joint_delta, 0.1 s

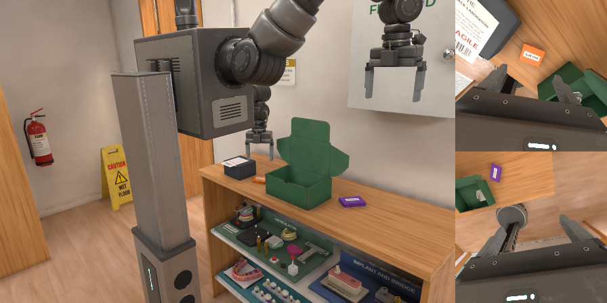R joints -13 138 9 126 -53 31 146, 381 -432 447, 0 0 -100, 0 -100 0, 110. L joints 93 14 -130 104 -51 -5 -152, 456 146 120, -2 -2 -100, 52 -86 1, 94. Torso joints 918. Base. Camera -455 -799 582, 58 75 -31, 78 -63 -7

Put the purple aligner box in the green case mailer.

R500500500501500500501500 L502493485494508490424500 B500500500
